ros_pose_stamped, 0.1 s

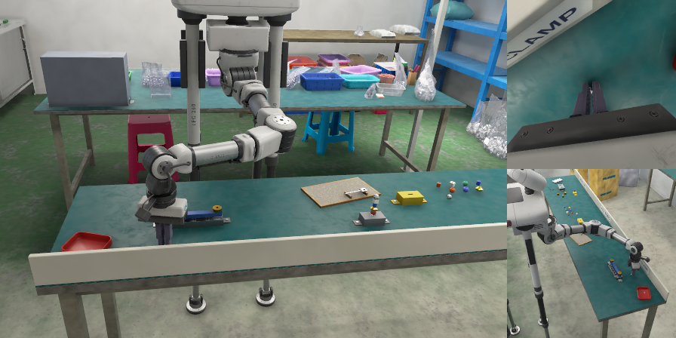R 770 -241 868, 1 0 -100, -23 -97 0, 6. Base. Camera 1636 -167 1502, -88 15 -44, 15 99 4
pose: {position: {x: 0.7700, y: -0.2405, z: 0.8676}, orientation: {x: 0.993, y: -0.115, z: 0.004, w: 0.001}}
gripper: {position: 0.0064}
base: {forward: 0.0000, left: 0.0000, turn_left: 0.000}

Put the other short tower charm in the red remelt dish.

pose: {position: {x: 0.7687, y: -0.2545, z: 0.8926}, orientation: {x: 0.986, y: -0.167, z: 0.013, w: 0.004}}
gripper: {position: 0.0041}
